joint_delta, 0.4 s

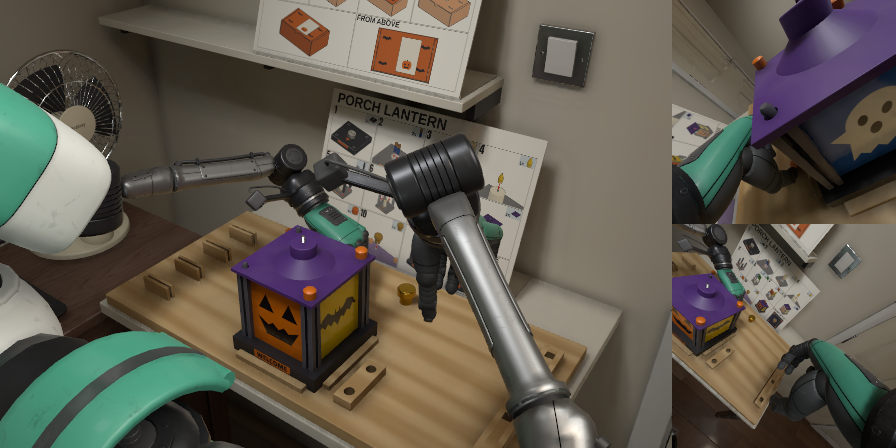R joints 100 82 -63 131 -92 83 -142, 414 -252 1116, 0 0 -100, 98 19 0, 40, tips 15 19 124, 24 74 126, 7 74 125, -10 40 66, -21 39 60. L joints 87 13 -87 35 131 -72 -77, 613 18 891, -9 -18 -98, 0 98 -18, 17, tips 15 -24 124, 16 -69 125, 6 -44 75, -10 -40 66, -22 -39 60. Torso joints 242. Base. Camera -119 -508 1556, 69 51 -52, 59 -81 0

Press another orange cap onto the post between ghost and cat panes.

R501499500500500501500499t500500500r500500499l500500500 L509508483535474522521501t500500500i500500500r501500500l500500500 B500500500
